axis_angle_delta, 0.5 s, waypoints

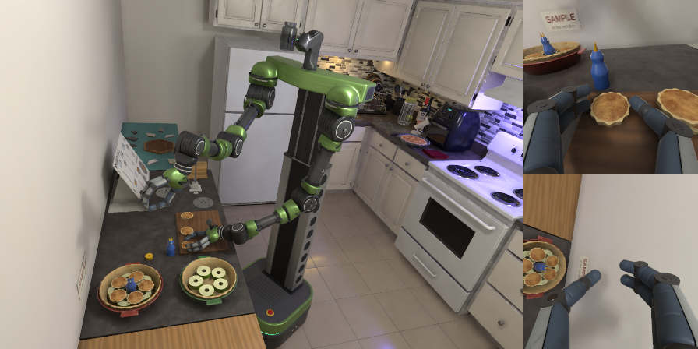R 865 49 1281, 88 1 -48, 48 -6 87, 26, tips 0 -22 145, 12 21 147, -12 21 146. L 603 -81 891, 86 -42 -28, -48 -86 -17, 54, tips 0 36 145, 12 -35 146, -12 -36 146. Camera 1327 875 1916, -68 -56 -47, -68 72 13

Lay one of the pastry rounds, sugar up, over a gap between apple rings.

right position: 0.0 0.0 0.0; gripper: 2.7; thumb: 0.0 -0.1 0.0; index: 0.0 0.1 0.0; middle: 0.0 0.0 0.0
left position: -0.1 0.0 -0.6; rotation: 0.61 0.78 0.17 0.2; gripper: 4.8; thumb: 0.0 -0.3 0.0; index: 0.0 0.4 0.0; middle: 0.0 0.2 0.0
